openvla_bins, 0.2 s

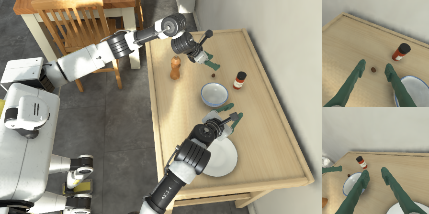R 286 19 901, 65 -34 68, 63 74 -23, 34. L 252 -218 1118, 66 16 74, 37 78 -50, 55. Camera 1796, -1 -54 -84

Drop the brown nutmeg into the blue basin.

128 128 128 128 128 128 69 128 128 128 128 128 128 113
